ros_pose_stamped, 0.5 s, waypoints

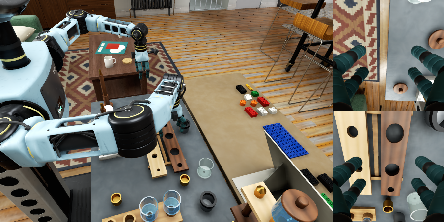R 496 -51 121, -1 0 -100, 100 6 -1, 71, tips 18 -44 131, 19 44 131, -19 44 131, -19 -44 131. L 453 362 150, 0 0 -100, 6 -100 0, 61, tips 19 39 131, 19 -39 131, -19 -39 131, -19 39 131. Base. Camera 324 -601 731, 20 72 -67, 97 -25 2
right_pose: {position: {x: 0.4961, y: -0.0514, z: 0.1207}, orientation: {x: -0.684, y: -0.729, z: 0.005, w: 0.002}}
right_gripper: {position: 0.0714}
right_thumb: {thumb_x: 0.0183, thumb_y: -0.0436, thumb_z: 0.1313}
right_index: {index_x: 0.0186, index_y: 0.0441, index_z: 0.1309}
right_middle: {middle_x: -0.0186, middle_y: 0.0435, middle_z: 0.1312}
right_ring: {ring_x: -0.0186, ring_y: -0.0435, ring_z: 0.1309}
left_pose: {position: {x: 0.4529, y: 0.3617, z: 0.1499}, orientation: {x: -1.000, y: -0.028, z: 0.000, w: 0.001}}
left_gripper: {position: 0.0609}
left_thumb: {thumb_x: 0.0186, thumb_y: 0.0385, thumb_z: 0.1307}
left_index: {index_x: 0.0186, index_y: -0.0386, index_z: 0.1310}
left_middle: {middle_x: -0.0186, middle_y: -0.0388, middle_z: 0.1309}
left_ring: {ring_x: -0.0186, ring_y: 0.0385, ring_z: 0.1310}
base: {forward: 0.0000, left: 0.0000, turn_left: 0.000}

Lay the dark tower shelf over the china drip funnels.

right_pose: {position: {x: 0.5066, y: -0.0544, z: 0.0357}, orientation: {x: -0.703, y: -0.711, z: -0.002, w: 0.002}}
right_gripper: {position: 0.0717}
right_thumb: {thumb_x: 0.0183, thumb_y: -0.0437, thumb_z: 0.1313}
right_index: {index_x: 0.0186, index_y: 0.0432, index_z: 0.1309}
right_middle: {middle_x: -0.0186, middle_y: 0.0438, middle_z: 0.1312}
right_ring: {ring_x: -0.0186, ring_y: -0.0427, ring_z: 0.1309}
left_pose: {position: {x: 0.4529, y: 0.3616, z: 0.1498}, orientation: {x: -1.000, y: -0.028, z: 0.000, w: 0.001}}
left_gripper: {position: 0.0612}
left_thumb: {thumb_x: 0.0186, thumb_y: 0.0387, thumb_z: 0.1307}
left_index: {index_x: 0.0186, index_y: -0.0388, index_z: 0.1310}
left_middle: {middle_x: -0.0186, middle_y: -0.0396, middle_z: 0.1309}
left_ring: {ring_x: -0.0186, ring_y: 0.0389, ring_z: 0.1310}
base: {forward: -0.0001, left: 0.0000, turn_left: 0.000}
